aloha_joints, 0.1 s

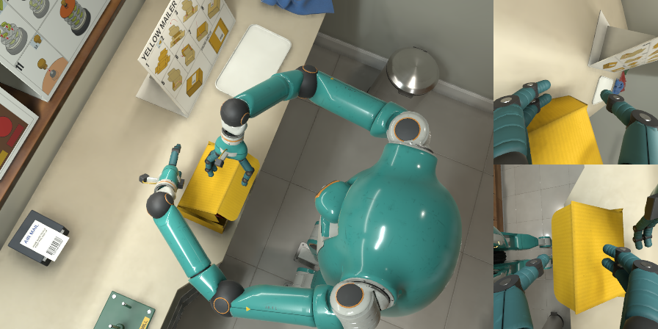R joints 79 33 -39 93 90 -99 74, 444 9 1020, -14 38 -91, 99 -1 -15, 80, tips 0 -49 145, 12 48 147, -12 48 147. L joints 66 29 -34 67 86 -65 133, 614 0 925, 18 -74 -64, 15 -63 76, 75, tips 0 46 145, 12 -45 147, -12 -45 147. Torso joints 472. Base. Camera 337 452 2390, 5 -34 -94, -92 -38 9
[1.154, 0.511, -0.590, 1.168, 1.507, -1.139, 2.323, 0.59, 0.000, 0.046, 0.145, 0.012, -0.045, 0.147, -0.012, -0.045, 0.147, 1.379, 0.572, -0.684, 1.625, 1.574, -1.731, 1.285, 0.64, 0.000, -0.049, 0.145, 0.012, 0.048, 0.147, -0.012, 0.048, 0.147, 0.472, 0.000, 0.000, 0.000]

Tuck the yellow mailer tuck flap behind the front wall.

[1.143, 0.514, -0.593, 1.188, 1.500, -1.133, 2.332, 0.60, 0.000, 0.046, 0.145, 0.012, -0.045, 0.146, -0.012, -0.045, 0.147, 1.362, 0.578, -0.687, 1.654, 1.556, -1.715, 1.289, 0.64, 0.000, -0.049, 0.145, 0.012, 0.049, 0.147, -0.012, 0.048, 0.147, 0.472, 0.000, 0.000, 0.000]
